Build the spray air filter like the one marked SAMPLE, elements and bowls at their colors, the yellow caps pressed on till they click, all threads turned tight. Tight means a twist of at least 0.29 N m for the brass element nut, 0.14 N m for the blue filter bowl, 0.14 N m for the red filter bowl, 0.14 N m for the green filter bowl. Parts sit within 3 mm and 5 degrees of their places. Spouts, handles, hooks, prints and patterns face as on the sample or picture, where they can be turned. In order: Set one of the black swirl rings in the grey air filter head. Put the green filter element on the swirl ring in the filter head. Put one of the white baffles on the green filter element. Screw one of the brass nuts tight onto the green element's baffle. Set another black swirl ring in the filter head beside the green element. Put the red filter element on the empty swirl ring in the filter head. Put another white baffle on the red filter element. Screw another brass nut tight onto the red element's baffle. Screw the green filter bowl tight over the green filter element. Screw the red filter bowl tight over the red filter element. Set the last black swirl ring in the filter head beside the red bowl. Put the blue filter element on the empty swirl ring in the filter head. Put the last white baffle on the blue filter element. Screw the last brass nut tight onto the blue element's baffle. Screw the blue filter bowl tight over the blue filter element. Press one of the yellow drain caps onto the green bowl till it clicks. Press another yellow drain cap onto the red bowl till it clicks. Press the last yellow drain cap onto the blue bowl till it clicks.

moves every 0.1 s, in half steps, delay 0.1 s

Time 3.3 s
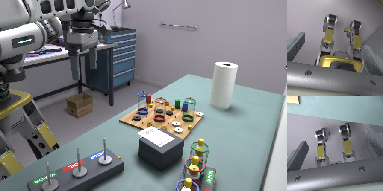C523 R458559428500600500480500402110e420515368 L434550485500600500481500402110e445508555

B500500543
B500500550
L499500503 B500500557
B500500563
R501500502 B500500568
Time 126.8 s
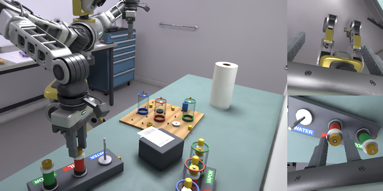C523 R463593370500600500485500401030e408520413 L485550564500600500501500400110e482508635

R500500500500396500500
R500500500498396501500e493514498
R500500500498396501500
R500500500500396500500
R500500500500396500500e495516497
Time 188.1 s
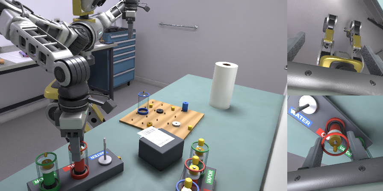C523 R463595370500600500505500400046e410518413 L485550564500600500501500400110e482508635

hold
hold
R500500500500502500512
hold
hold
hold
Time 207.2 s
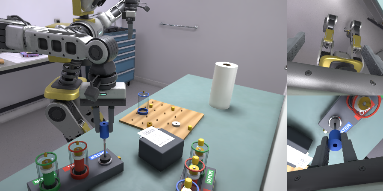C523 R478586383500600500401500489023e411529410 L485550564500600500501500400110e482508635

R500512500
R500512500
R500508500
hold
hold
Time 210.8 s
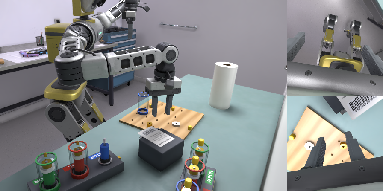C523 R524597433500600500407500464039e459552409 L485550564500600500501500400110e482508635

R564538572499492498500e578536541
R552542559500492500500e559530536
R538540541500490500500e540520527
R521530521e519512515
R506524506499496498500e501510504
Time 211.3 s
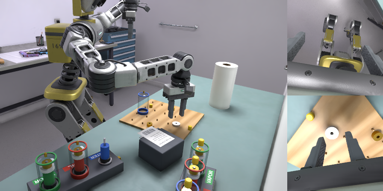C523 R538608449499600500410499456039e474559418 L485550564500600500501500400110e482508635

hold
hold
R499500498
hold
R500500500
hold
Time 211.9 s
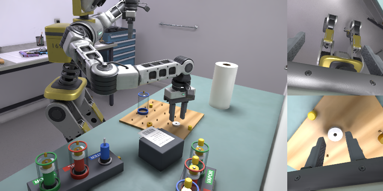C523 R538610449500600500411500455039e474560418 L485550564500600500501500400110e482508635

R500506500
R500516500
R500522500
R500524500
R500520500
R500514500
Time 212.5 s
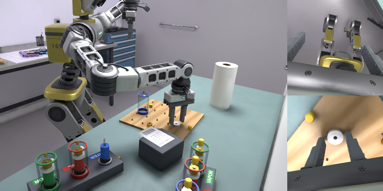C523 R538615449500600500411500455039e473562418 L485550564500600500501500400110e482508635

hold
hold
R500500500500500500482
hold
hold
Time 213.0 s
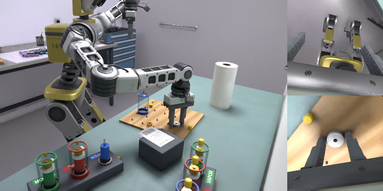C523 R538616449500600500411500455030e473562418 L485550564500600500501500400110e482508635

hold
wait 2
R497476499
R494452494
R483434480502498499500
R468428464
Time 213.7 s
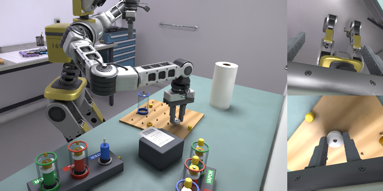C523 R537609448500600500411500455030e471558416 L485550564500600500501500400110e482508635

R452436448500498500500
R443450438501496502500
R439464433
R437472432500498500500
R436478430498498501500
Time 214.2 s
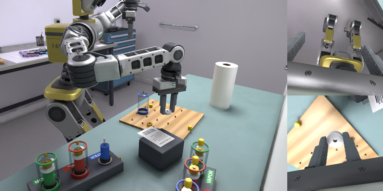C523 R523595432500600501412501453030e453549407 L485550564500600500501500400110e482508635

R436480428
R436482428501498502500
R436482428
R434482428500498500500
R434484428500496500500
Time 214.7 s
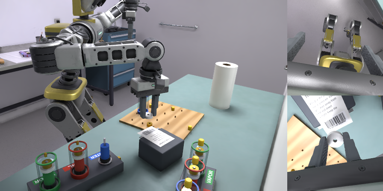C523 R505589412500600500413500451030e431538405 L485550564500600500501500400110e482508635

R436484428
R436484428
R436486428498498501500e443482513
R436490430
R443500438500498500500
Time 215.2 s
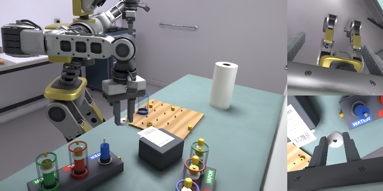C523 R487585393500600500414500449030e415531408 L485550564500600500501500400110e482508635

R455508451
R474512470500498500500
R490512487
R496510495
R499506498
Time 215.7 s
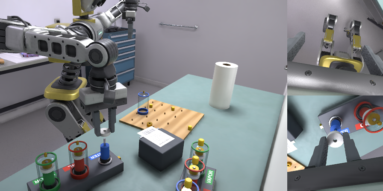C523 R478588383500600500415501448030e411529410 L485550564500600500501500400110e482508635

hold
hold
hold
R501504502
R500508500
R500510500
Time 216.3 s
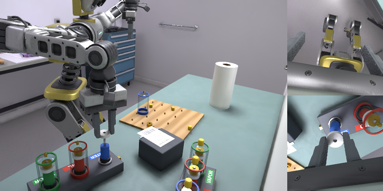C523 R478589383500600500415500448030e411529410 L485550564500600500501500400110e482508635

R500512500
R500512500
R500510500
R500508500
hold
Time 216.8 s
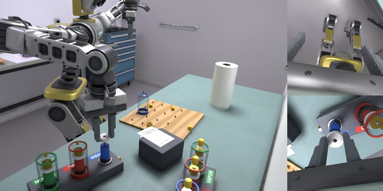C523 R478592383500600500415500448030e411529410 L485550564500600500501500400110e482508635

hold
hold
R500512500
R500524500
R500522500
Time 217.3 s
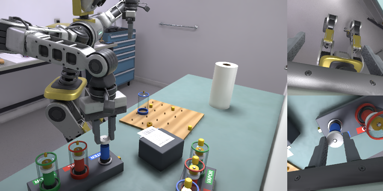C523 R478595383500600500415500448030e412530410 L485550564500600500501500400110e482508635

R500514500
hold
R500502500
hold
hold
R500500500500500500510
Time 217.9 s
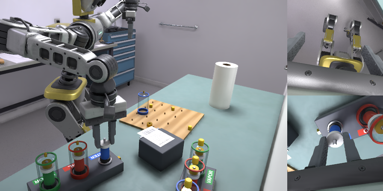C523 R478596383500600500415500448030e412530409 L485550564500600500501500400110e482508635

hold
hold
hold
R501488502500498500500
R501464504500496500500
R510450520500496500500
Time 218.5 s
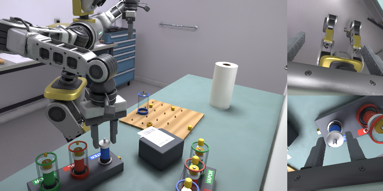C523 R478594384500600500415500447040e411529410 L485550564500600500501500400110e482508635

R526452549500494500500
R539470572501492502500e517510493
R545498582501490502500e528514489
R546520586500490500500e530518489
R546530586500492500500e538516488
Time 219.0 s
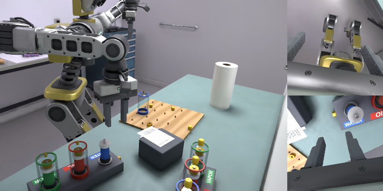C523 R487587400500600500419500441040e417532408 L485550564500600500501500400110e482508635

R545534584500492500490e546520488
R545538582500492500500
R545538584502492499500
R545538584502490499500
R545538582500490500500
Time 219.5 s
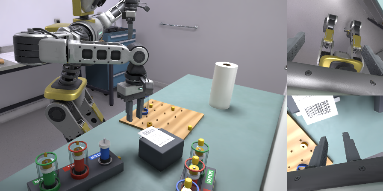C523 R500597424500600500424500435030e432539405 L485550564500600500501500400110e482508635

R545540582500492500500
R540538575499492498500
R534534563499492498500
R522528543502492499500
R512520524
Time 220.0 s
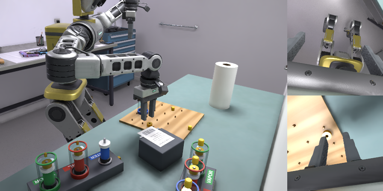C523 R511607444500600500430500429030e450550406 L485550564500600500501500400110e482508635

R505512511500498500500
hold
hold
hold
R500512500
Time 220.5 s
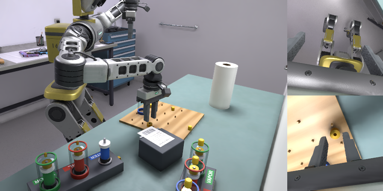C523 R512609446500600500431500428030e451551407 L485550564500600500501500400110e482508635

R501524502
R501528502
R500526500
R500518500
R500510500
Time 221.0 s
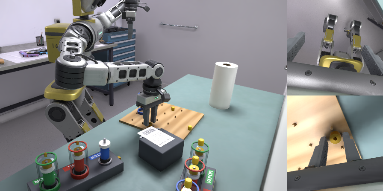C523 R512615446500600500431500428030e451553407 L485550564500600500501500400110e482508635

hold
hold
R500500500500500500482
hold
hold
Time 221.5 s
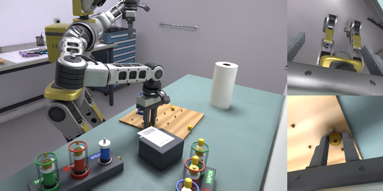C523 R512616446500600500431500428020e451553407 L485550564500600500501500400110e482508635

hold
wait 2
R495480491
R489460478
R477450455
R465450435
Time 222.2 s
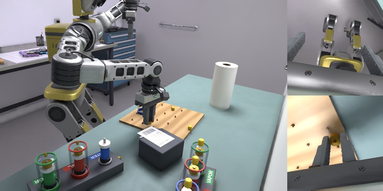C523 R509609441500600500431500428020e446548406 L485550564500600500501500400110e482508635

R460452425
R459458421
R458462419
R456464419e435468506
R456464419e438474509
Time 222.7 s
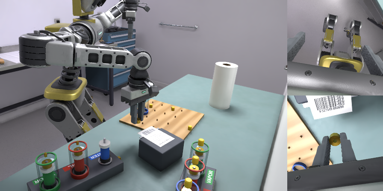C523 R497598419500600500431500428020e427536405 L485550564500600500501500400110e482508635

R456464419
R456466419
R458466419
R457470417
R456474419
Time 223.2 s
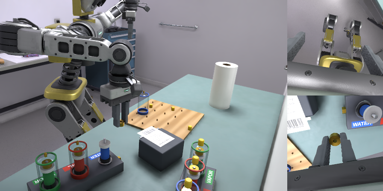C523 R485588396500600500431500428020e414530409 L485550564500600500501500400110e482508635

R461484428
R469496442
R481508466
R493514485
hold
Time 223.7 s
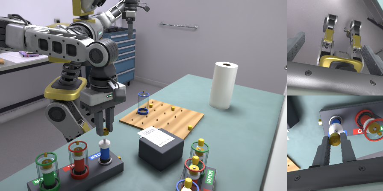C523 R478588383500600500431500428020e411528410 L485550564500600500501500400110e482508635

R500502500
R500500500
hold
R500500500500496500500
R500502500500486500500
R500504500500474500500
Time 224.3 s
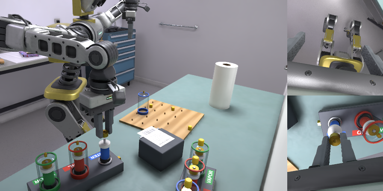C523 R478588383500600500435500424020e411528410 L485550564500600500501500400110e482508635

R500506500500470500500
R500506500500472500500
R500508500500482500500
R501510502
R501510502
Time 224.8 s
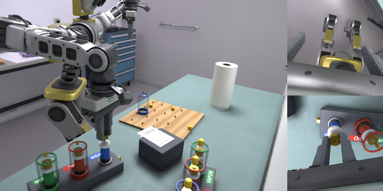C523 R478591383500600500451500413020e411528410 L485550564500600500501500400110e482508635

R500510500e499508498
R500512500
R500512500
R500510500
hold
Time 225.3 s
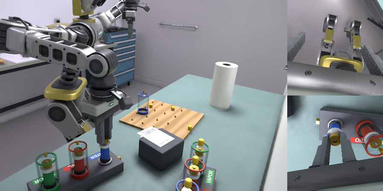C523 R478593383500600500450500413020e411530410 L485550564500600500501500400110e482508635

hold
R500504500500542500500
R500504500500586500500
R500504500500604500500
R500504500500606500500e500500500
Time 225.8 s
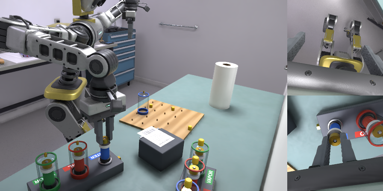C523 R478593383500600500414500449020e412528410 L485550564500600500501500400110e482508635

R500504500500604500500
R499504498500604500500
R499504498500606500500
R497502499500606500500
R497502499500604500500
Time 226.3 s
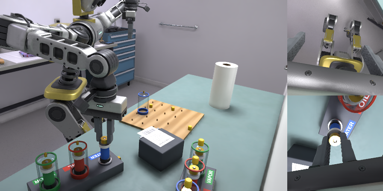C523 R478593383500600500410500543020e412527410 L485550564500600500501500400110e482508635

R497502499500604500500e500500500
R497502499500606500500
R497502499500606500500
R497502499500606500500
R498500501500604500500
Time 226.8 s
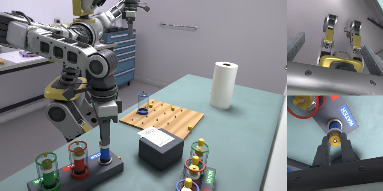C523 R478593383500600500486500599020e413525410 L485550564500600500501500400110e482508635

R498500501501604502500
R496500501501606502500e503494501
R496500501500606500500
R496500501500604500500
R498500501501604502500
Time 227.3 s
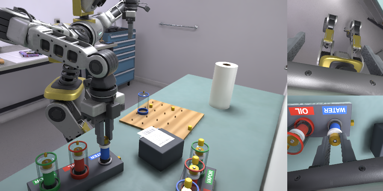C523 R478593383500600500575500566020e413522411 L485550564500600500501500400110e482508635

R498500501503604501500e503494501
R498500501500604500500
R499500503500604500500
R499500503500604500500
R499500503500602500500e503492501
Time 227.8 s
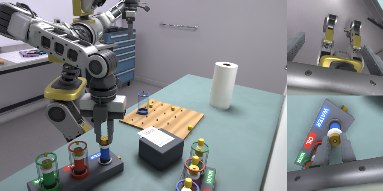C523 R478593383500600500596500473020e415519412 L485550564500600500501500400110e482508635

R499500503500602500500
R499500503500604500500
R499500503500604500500
R501500502500604500500
R501500502500604500500e508488504
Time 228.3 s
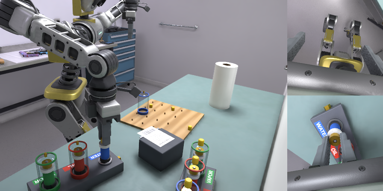C523 R478594383500600500531500405020e416515412 L485550564500600500501500400110e482508635

R500500500500596500500
R500500500500558500500
R500500500500520500500
hold
hold
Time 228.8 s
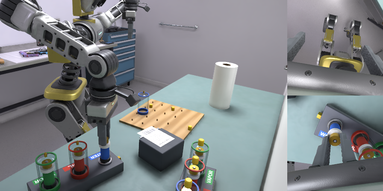C523 R478594383500600500485500401020e417514413 L485550564500600500501500400110e482508635

R500500500500500500510
hold
hold
hold
R500500500500492500500
R500500500500456500500
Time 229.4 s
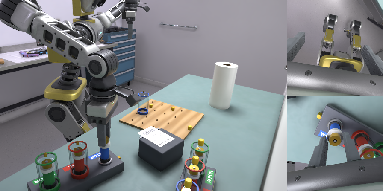C523 R478594383500600500486500401030e417514413 L485550564500600500501500400110e482508635

R500500500500416500500
R500500500500398500500
R500502500500396500500e490518495
R500502500500396500500
R500500500500396500500
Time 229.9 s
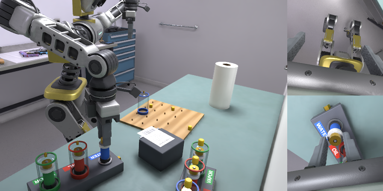C523 R478594383500600500563500422030e415517412 L485550564500600500501500400110e482508635

R500500500500396500500
R500500500500396500500e494518495
R500500500500396500500
R500500500500396500500
R500500500500396500500
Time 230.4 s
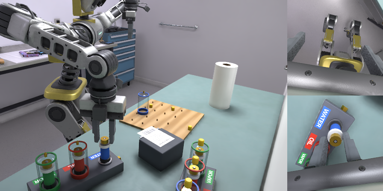C523 R478594383500600500599500510030e414521411 L485550564500600500501500400110e482508635

R500500500500396500500
R500500500500396500500e495514497
R500500500500396500500
R502498499500396500500
R500500500500396500500
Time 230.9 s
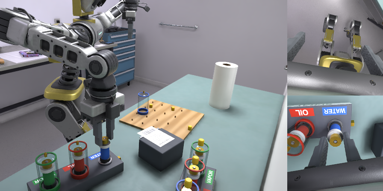C523 R478594383500600500546500589030e413524411 L485550564500600500501500400110e482508635

R500500500500394500500
R500500500500394500500e495514497
R500500500500396500500
R500500500500396500500
R500500500500396500500
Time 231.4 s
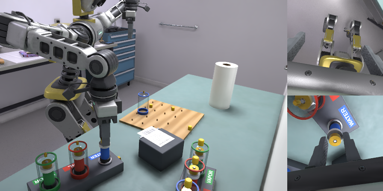C523 R478593383500600500450500587030e412526410 L485550564500600500501500400110e482508635

R500500500500396500500
R500500500500396500500
R500500500500396500500e496510499
R500500500500396500500
R500500500500396500500
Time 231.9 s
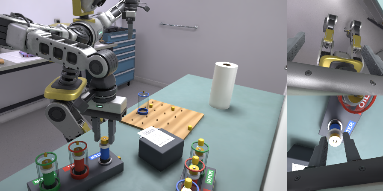C523 R478593383500600500400500505030e412528410 L485550564500600500501500400110e482508635

R500500500500396500500
R500500500500396500500e497510499
R500500500500396500500
R502500499500402500500
R500500500500440500500
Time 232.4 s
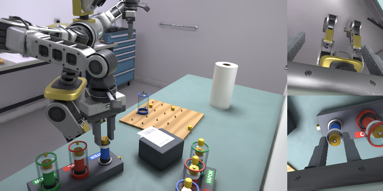C523 R478593383500600500440500420030e411529410 L485550564500600500501500400110e482508635

R500500500500478500500
hold
R500500500500502500470
hold
hold
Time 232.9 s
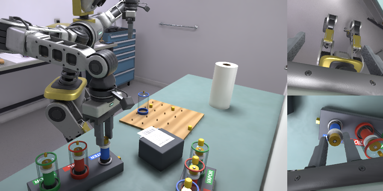C523 R478593383500600500456500410021e411529410 L485550564500600500501500400110e482508635

hold
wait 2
R500500500501544502500
R500500500501588502500e502500499
R500500500500602500500
R500500500500604500500
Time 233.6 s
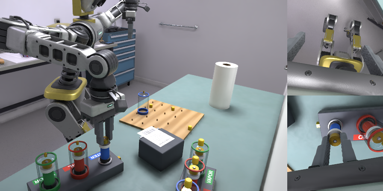C523 R478594383500600500422500437021e412529410 L485550564500600500501500400110e482508635

R500500500500604500500
R500500500500604500500e502498499
R500500500500604500500
R500500500501604502500
R500500500501604502500
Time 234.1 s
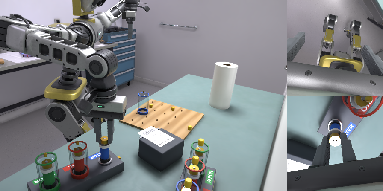C523 R478594383500600500405500530021e412527410 L485550564500600500501500400110e482508635

R500500500500606500500e503494501
R500500500500606500500
R500500500500604500500
R500500500500604500500e502498499
R500500500500604500500
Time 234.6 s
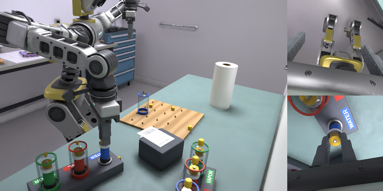C523 R478594383500600500474500596021e412525410 L485550564500600500501500400110e482508635

R500500500500604500500
R500500500500604500500
R500500500500606500500
R500500500500606500500
R500500500500604500500e503494501
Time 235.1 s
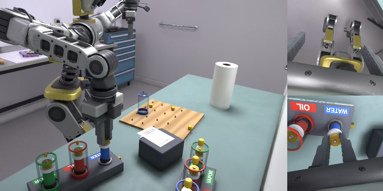C523 R478594383500600500567500574021e413522411 L485550564500600500501500400110e482508635

R500500500502604499500
R500500500500604500500
R500500500500604500500e503492501
R500500500500604500500
R500500500500604500500
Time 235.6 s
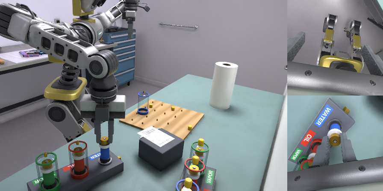C523 R478594383500600500599500485021e414520411 L485550564500600500501500400110e482508635

R500500500500604500500
R500500500500604500500e503490503
R500500500500606500500
R500500500500606500500
R500500500500604500500
